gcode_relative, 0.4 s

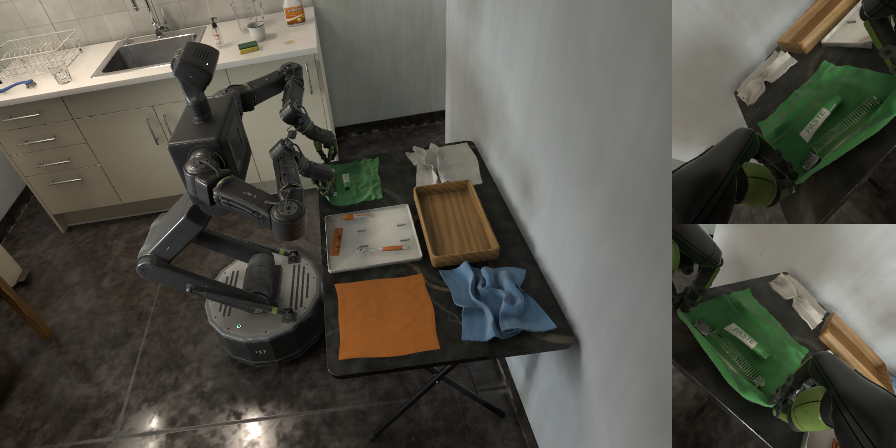R 365 -69 55, 0 0 -100, 98 20 0, 0, tips 14 41 125, 24 50 126, 6 47 124, -11 43 56, -22 42 51. L 371 135 42, 0 1 -100, -99 14 0, 0, tips 15 -40 125, 25 -49 125, 6 -51 126, -10 -43 56, -22 -42 51. Base. Camera 547 -1335 1029, -10 74 -66, 99 0 -15

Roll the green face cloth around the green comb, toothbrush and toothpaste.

T1 G91 G1 X14.4 Y-5.3 Z15.7
T2 G91 G1 X11.2 Y2.0 Z9.6
